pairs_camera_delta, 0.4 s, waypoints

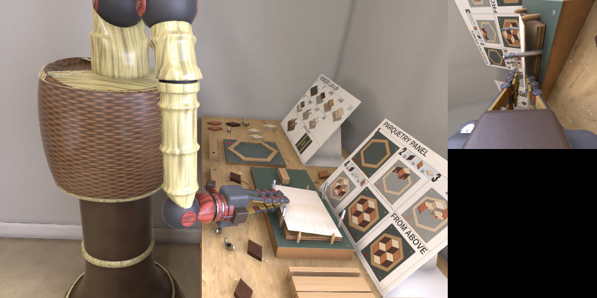R 140 139 853, 84 2 54, -28 87 41, 16. Base. Camera 556, 10 -90 -43

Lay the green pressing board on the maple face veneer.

position x=-30 y=-10 z=-24 | base forward=+0 left=+0 turn_left=+0.0
